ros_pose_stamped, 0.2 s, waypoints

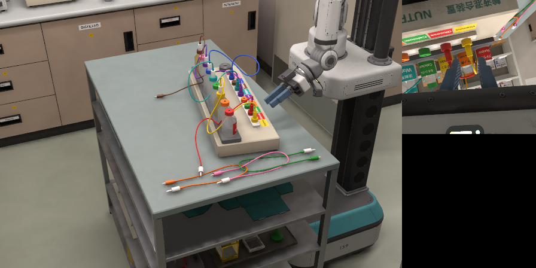R 450 267 120, 86 4 -50, 6 98 18, 28. Base. Camera 1173 1487 924, -30 -78 -55, -92 38 -3
pose: {position: {x: 0.4496, y: 0.2670, z: 0.1199}, orientation: {x: 0.068, y: 0.864, z: 0.063, w: 0.495}}
gripper: {position: 0.0284}
base: {forward: 0.0000, left: 0.0000, turn_left: 0.000}

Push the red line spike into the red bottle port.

pose: {position: {x: 0.4775, y: 0.3172, z: 0.1263}, orientation: {x: 0.148, y: 0.879, z: 0.159, w: 0.425}}
gripper: {position: 0.0313}
base: {forward: -0.0001, left: 0.0000, turn_left: 0.000}
